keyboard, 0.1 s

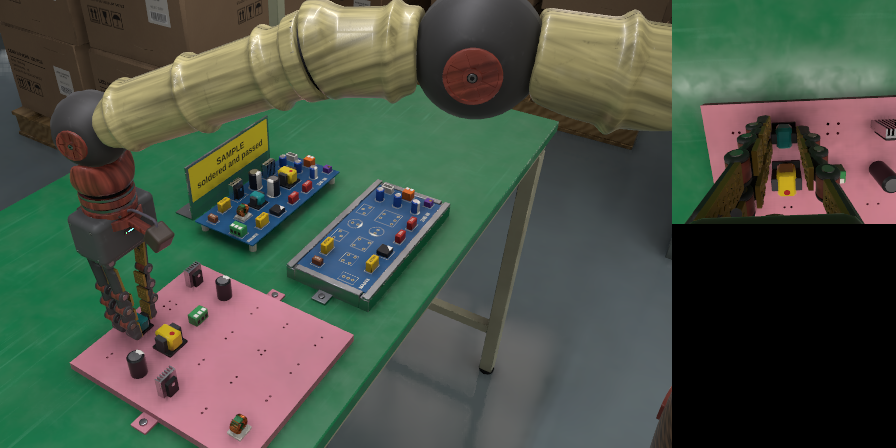R -259 615 624, 0 100 0, 53 0 85, 27. Camera 659, 1 60 80, 100 -1 0

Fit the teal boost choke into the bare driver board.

> r12 s1 x3
